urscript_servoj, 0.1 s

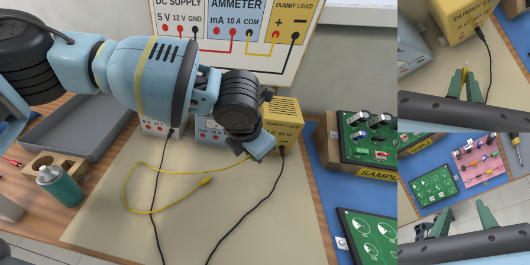R joints -48 78 125 121 105 -115 30, 303 -510 1065, 25 -4 -97, -15 -99 0, 49. L joints 136 16 -104 102 83 -59 47, 528 -40 884, 31 -29 -91, -68 -74 1, 12. Torso joints 328. Base. Head 14 44. Camera 219 20 1232, 70 17 -69, 24 -97 0
servoj([-0.8459, 1.3563, 2.1760, 2.1122, 1.8333, -2.0125, 0.5299]) # right
rq_move(141) # right
servoj([2.3816, 0.2769, -1.8193, 1.7728, 1.4522, -1.0299, 0.8243]) # left
rq_move(228) # left
set_torso([0.328])
set_base([0.000, 0.000, 0.0000])
set_head([0.2439, 0.7680])

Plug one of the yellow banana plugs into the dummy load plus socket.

servoj([2.4091, 0.1553, -1.8296, 1.6952, 1.4151, -1.1155, 1.1444]) # left
rq_move(254) # left
